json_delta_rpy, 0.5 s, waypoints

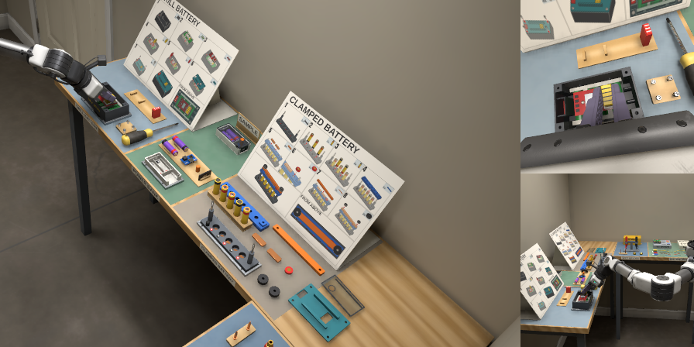R 827 -22 65, 67 -6 -74, -9 -100 0, 15. Base. Camera 75 -1185 1111, 59 42 -69, 69 -70 17

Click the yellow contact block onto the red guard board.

{"arm": {"position": {"x": 0.0, "y": 0.0, "z": -6.0}, "rotation": {"roll": 0.4, "pitch": 0.2, "yaw": 0.0}, "grip": 0.27}, "base": {"forward": 0.4, "left": -0.2, "turn_left": 0.0}}
